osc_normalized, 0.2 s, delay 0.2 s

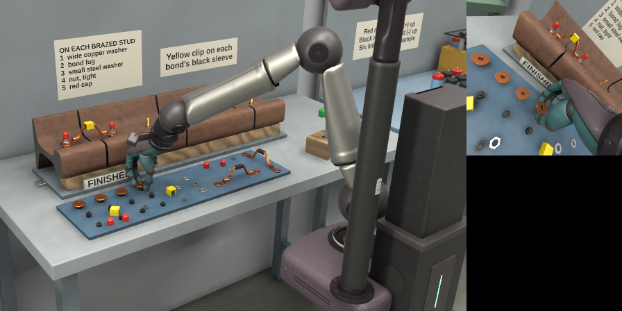R 505 313 827, -1 0 -100, 99 13 -1, 23, tips 15 28 124, 24 66 125, 6 65 125, -10 41 61, -22 40 55. Base. Camera -711 1003 1539, 71 -57 -41, -61 -79 4

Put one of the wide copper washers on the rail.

[0.048, -0.035, 0.239, -0.001, 0.000, 0.087, 0.83, 0.000, 0.000, 0.000, 0.000, 0.000, 0.000, 0.000, 0.000, 0.000, 0.000, 0.000, 0.000, 0.000, 0.000, 0.000, 0.000, 0.000, 0.000]
